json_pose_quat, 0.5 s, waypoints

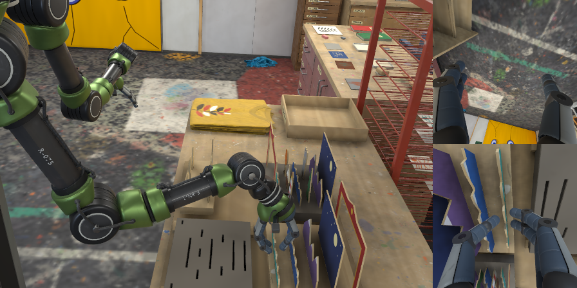R 643 -165 85, 9 -2 -100, -97 20 -9, 17, tips 0 -18 146, 12 17 147, -12 17 147. L 231 719 90, 10 22 -97, -99 -3 -11, 126, tips 0 75 145, 12 -74 147, -12 -74 147. Camera 325 -986 845, 16 86 -48, 99 -17 4
{"right": {"position": [0.643, -0.165, 0.085], "rotation": [0.029, -0.630, 0.775, -0.034], "gripper": 0.017, "thumb": [0.000, -0.018, 0.146], "index": [0.012, 0.017, 0.147], "middle": [-0.012, 0.017, 0.147]}, "left": {"position": [0.231, 0.719, 0.090], "rotation": [0.118, -0.717, 0.686, 0.040], "gripper": 0.126, "thumb": [0.000, 0.075, 0.145], "index": [0.012, -0.074, 0.147], "middle": [-0.012, -0.074, 0.147]}}

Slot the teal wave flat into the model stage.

{"right": {"position": [0.643, -0.165, 0.060], "gripper": 0.018}}
